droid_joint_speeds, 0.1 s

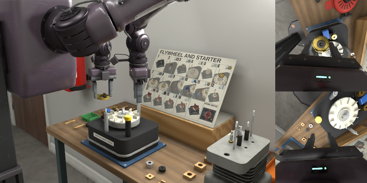R joints 121 32 -123 123 -63 14 31, 389 -119 257, 0 0 -100, 57 82 1, 42. L joints 106 30 -113 117 -71 5 64, 394 98 216, 0 1 -100, 93 -36 0, 57. Torso joints 810. Base. Camera -332 -818 598, 68 66 -30, 70 -72 0

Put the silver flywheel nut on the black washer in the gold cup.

[-0.36, 0.76, -0.28, 0.20, -0.05, -0.67, -2.37, 0.62, -0.15, -0.67, 0.08, -0.57, 0.09, 0.06, -0.21, 0.56, 0.004, 0.000, 0.000, 0.00]
